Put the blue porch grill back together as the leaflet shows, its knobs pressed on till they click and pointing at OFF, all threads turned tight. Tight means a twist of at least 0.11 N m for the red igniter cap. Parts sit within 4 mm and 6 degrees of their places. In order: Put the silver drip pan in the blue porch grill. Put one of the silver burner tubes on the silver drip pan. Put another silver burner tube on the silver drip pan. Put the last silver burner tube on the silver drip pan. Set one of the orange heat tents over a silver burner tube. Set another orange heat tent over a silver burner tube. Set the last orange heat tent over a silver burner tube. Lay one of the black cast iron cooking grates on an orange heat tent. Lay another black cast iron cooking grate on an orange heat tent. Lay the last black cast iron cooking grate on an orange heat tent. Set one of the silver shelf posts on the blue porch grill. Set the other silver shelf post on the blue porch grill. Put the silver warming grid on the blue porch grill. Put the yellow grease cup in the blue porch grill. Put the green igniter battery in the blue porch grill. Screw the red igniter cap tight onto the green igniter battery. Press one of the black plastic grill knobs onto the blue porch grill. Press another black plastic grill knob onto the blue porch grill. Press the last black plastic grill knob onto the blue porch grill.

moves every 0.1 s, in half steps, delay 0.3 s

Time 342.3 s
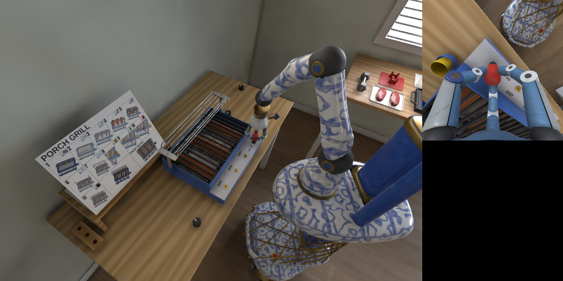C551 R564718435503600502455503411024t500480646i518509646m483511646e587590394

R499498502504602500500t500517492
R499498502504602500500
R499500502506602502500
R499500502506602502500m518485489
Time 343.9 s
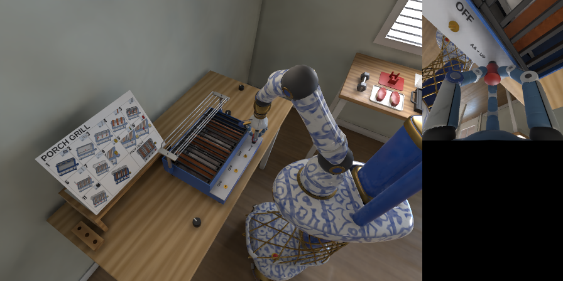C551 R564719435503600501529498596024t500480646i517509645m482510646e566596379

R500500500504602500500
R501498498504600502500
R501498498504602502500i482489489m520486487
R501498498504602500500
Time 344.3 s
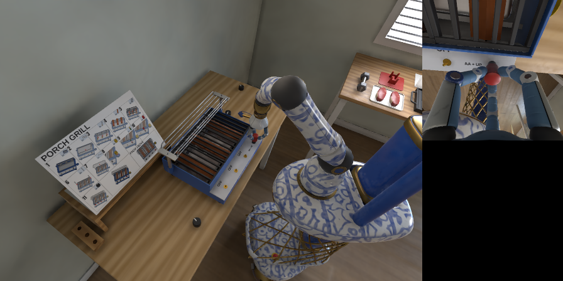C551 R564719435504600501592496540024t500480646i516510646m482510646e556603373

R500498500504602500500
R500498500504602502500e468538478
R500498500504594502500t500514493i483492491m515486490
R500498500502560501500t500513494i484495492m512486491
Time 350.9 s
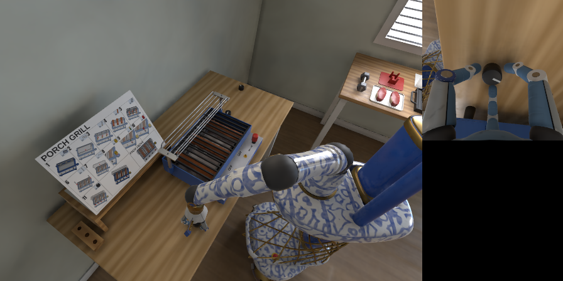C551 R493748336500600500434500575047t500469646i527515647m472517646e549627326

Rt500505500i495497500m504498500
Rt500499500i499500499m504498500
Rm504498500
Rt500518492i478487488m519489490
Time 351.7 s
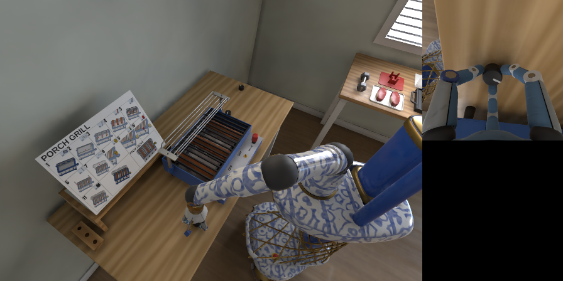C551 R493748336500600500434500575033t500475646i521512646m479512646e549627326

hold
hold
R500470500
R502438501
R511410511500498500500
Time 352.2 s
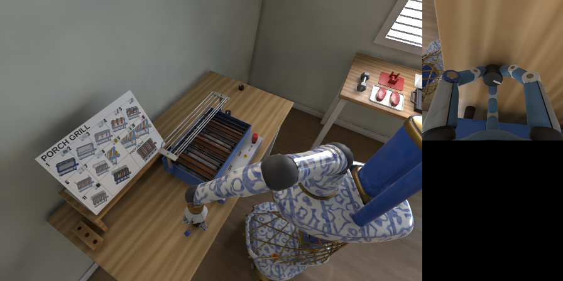C551 R493748336500600500434500575030t500477645i519512646m479512646e549627326

R523398523498494499500t500532481i461477468m538479469
R539402542498490499500t500535477i458475462m542477463
R557414561501486498500t500538474i455474456m544475457e554424531
R567430573501482498500t500539472i454473453m545474454e554430537
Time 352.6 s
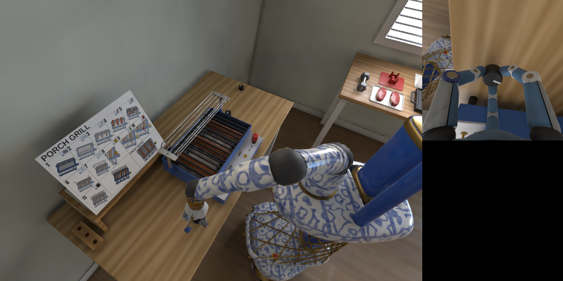C551 R495733338499600500433500574030t500477645i519512646m479512646e556614328

R575448581501480498500
R579476587501480498500
R578502584501480498500
R563516567501482498500
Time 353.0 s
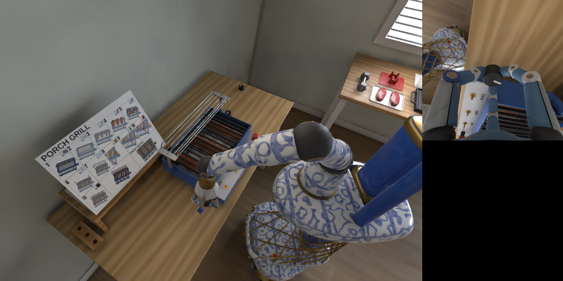C551 R507716351499600499425500566029t500478645i519512646m479513645e568598337

R545518547503488499500
R525514528503494499500t500536476i455473456m544475458
R510508513t500532481i459475465m540477466
R503502503501498498500t500528485i463478471m537479472
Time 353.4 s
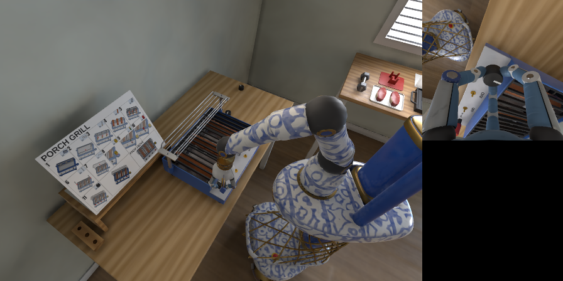C551 R521716367499600499416500555029t500478645i519512646m479513645e572592346

R502500501
hold
hold
hold
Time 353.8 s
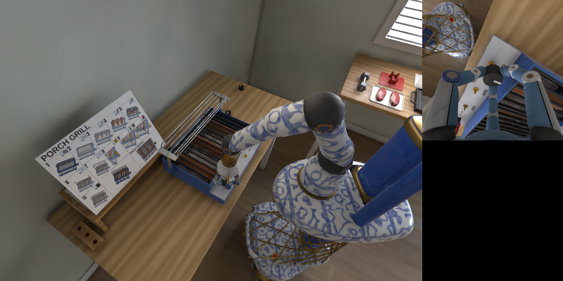C551 R524718369500600500415500553030t500478645i519512646m479513646e571592347

R501504498503506497500
R504508495509510495500
R504518495506508496500
R503526499503504499500
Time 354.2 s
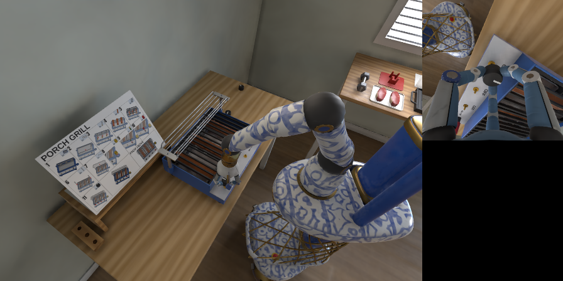C551 R524718369501600501416500554030t500478645i519512646m479512646e571593346

R501526503
R500524500
R500520500
R500518500t499531483i461478468m539479469
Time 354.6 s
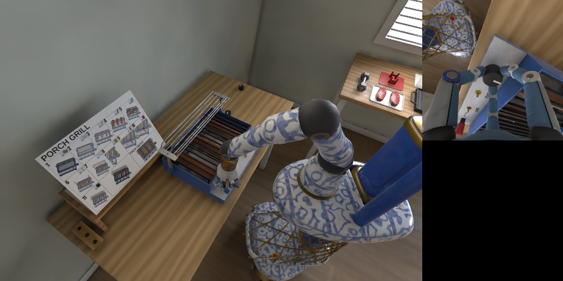C551 R525722369503600504418500558030t500478645i519512646m479512646e568595344

R501510498
Rt499529484i462479471m537480472
Rt499532481i459476465m541478466
Rt499536477i456474459m544476460
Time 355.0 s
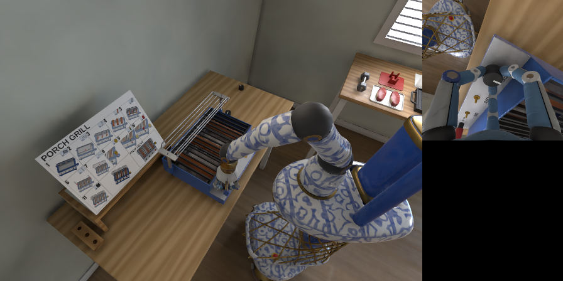C551 R525726369502600504418500558030t500478645i519512646m479513646e565598344

Rt499539473i454473452m546474454
hold
Rt499538473
R500506500t499538473
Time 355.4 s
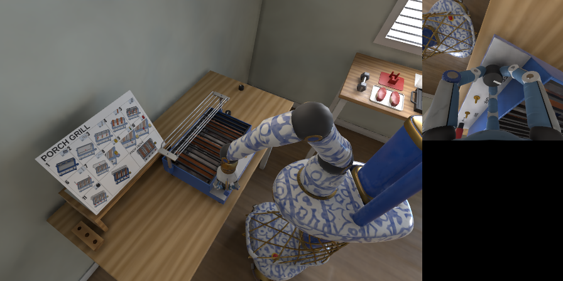C551 R525726369502600504418499558030t500478645i519512645m480513645e565598344

R500512500
R500516500
R500520500
R500522500t500538473i455472455m545473457
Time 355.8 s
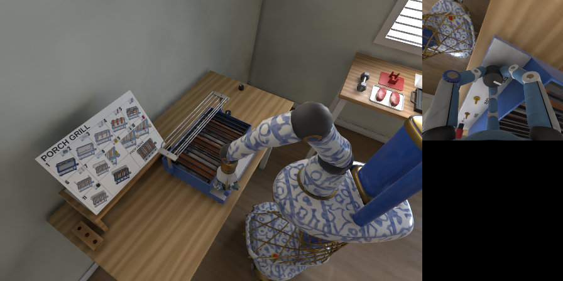C551 R525727369502600504418499558029t500479645i518513645m479513645e565598344

R500526500
hold
hold
hold
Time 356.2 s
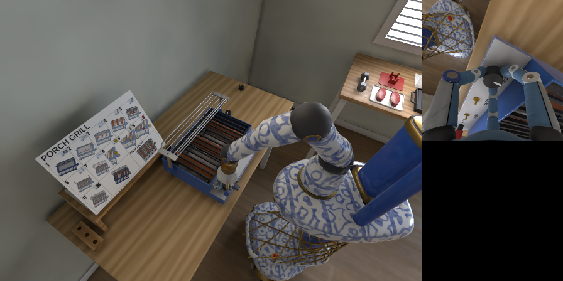C551 R525727369502600504418499558029t500479644i518513644m479513645e564598344

R500516500
R500508500
R499500502
R499494502
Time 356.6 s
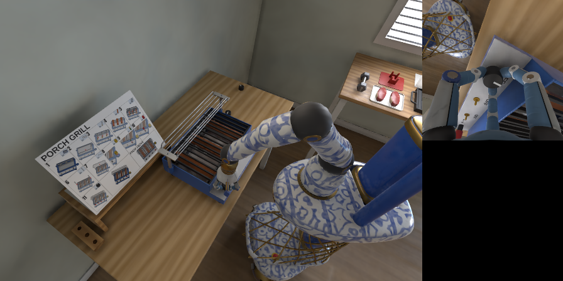C551 R525727369502600504418499557029t500479644i517514644m479512645e564598344

hold
Rt500536476i459473461m543476462
R500494500t500539472i456471455m546474456
hold
R500496500t500537474i457472458m544475459
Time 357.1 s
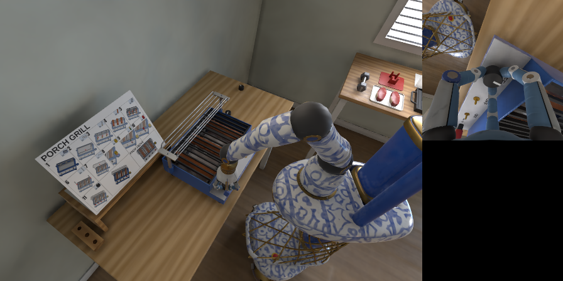C551 R525727369502600504418499558029t500479645i517513645m478512646e565598344

R502502501500494500500t500533479i461475466m540477467
R502508501500488500500t500529484i465477473m536480474
R502508501501480498500t500525487i469479478m532482479
R502508501501474498500t500523488i472480481m530484481
R502508501501482498500i473479481m531485481
Rt500522489i475479483m531487482
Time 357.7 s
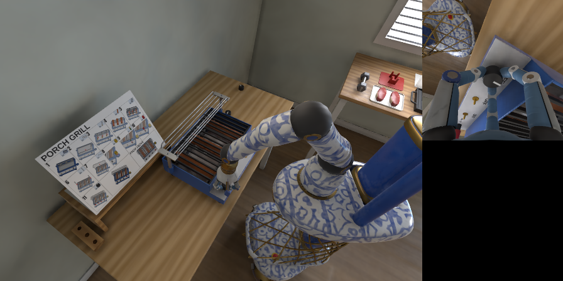C551 R525727369501600504416499554029t500479645i517514645m478511646e565598345

Rt500521490i476479484m531488483
Ri477479484m530488484
Rt500520490i477479485m529488484
Ri478480485m529489484
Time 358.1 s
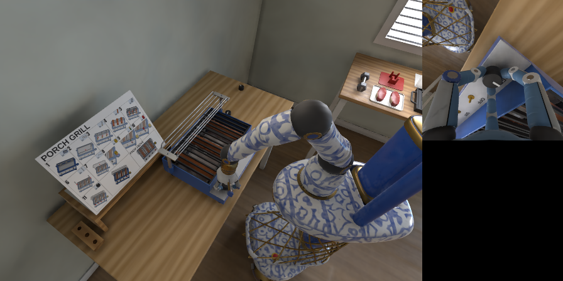C551 R525727369501600505410499544030t500478645i516515645m476510646e565597345

hold
Rm528489485
Rt500515493i482486490m522491490
Rt500505498i494495497m508497497
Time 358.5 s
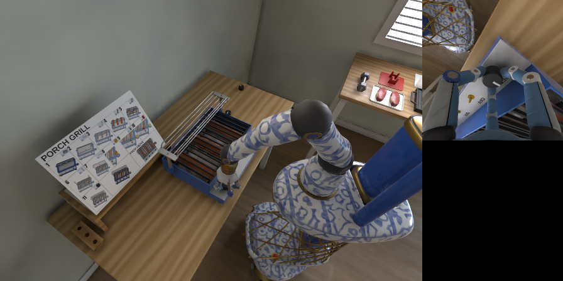C551 R525727369501600505410499544030t500478645i517514645m477511646e565597346

Rt500499500i500501500m499500500
Rt500499500i500501500
Rt500498500i501500500m499500500
Rt500498500i501500500m498501500
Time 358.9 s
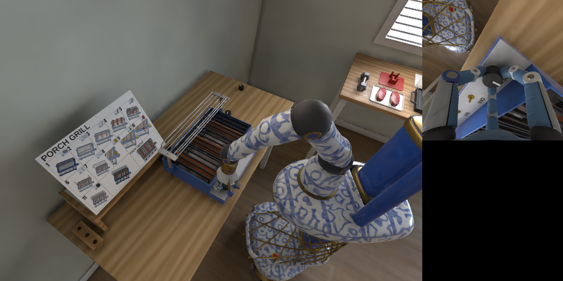C551 R525727369501600505410499544033t500477645i518515645m476512646e565597346

Rt500494500i506502500m495503500
Rt500493501i510503501m494504501
Rt500494501i512502501m497503500
Rt500496501i511502501m499502500
